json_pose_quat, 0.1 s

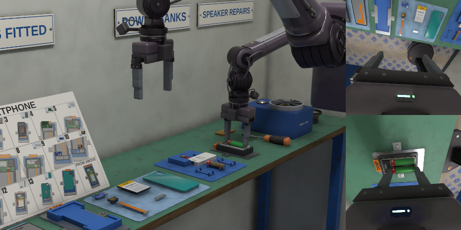R 486 -183 49, 2 0 -100, -100 9 -2, 63. L 426 381 327, 0 0 -100, 0 -100 0, 110. Base. Camera -376 1479 614, 54 -80 -25, -83 -56 1
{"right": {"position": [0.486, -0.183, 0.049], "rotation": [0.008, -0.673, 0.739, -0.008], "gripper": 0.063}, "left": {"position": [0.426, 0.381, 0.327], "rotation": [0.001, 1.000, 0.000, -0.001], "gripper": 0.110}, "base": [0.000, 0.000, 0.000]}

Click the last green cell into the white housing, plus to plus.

{"right": {"position": [0.486, -0.183, 0.042], "rotation": [0.002, -0.674, 0.739, -0.002], "gripper": 0.053}, "left": {"position": [0.425, 0.381, 0.327], "rotation": [0.000, 1.000, 0.000, -0.001]}}
